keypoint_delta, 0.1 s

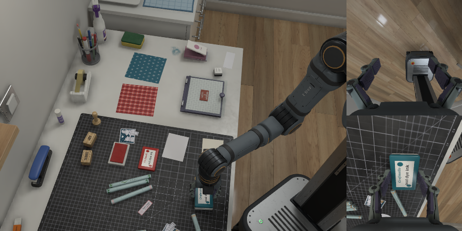R 148 1155 477, 0 100 0, 100 0 -3, 61. L 369 1154 68, 0 100 0, -59 0 81, 106. Camera 1192, 3 82 57, 100 -4 0

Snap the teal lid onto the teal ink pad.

R501510500509500500489500501 L500500500
